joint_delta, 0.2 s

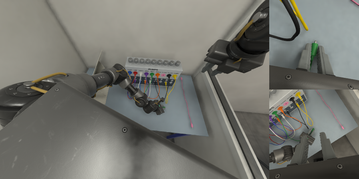R joints 136 17 -106 123 -69 16 16, 464 -111 1350, 35 0 -94, 0 -100 -1, 25. L joints 58 9 -125 89 9 -45 -93, 468 -56 869, 53 -49 -69, -68 -73 0, 14. Torso joints 928. Base. Head 28 58. Camera 110 32 1609, 46 25 -85, 47 -88 0

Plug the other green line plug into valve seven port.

R499500499498500500498500 L496499498491501506500498 B500500500 E500499
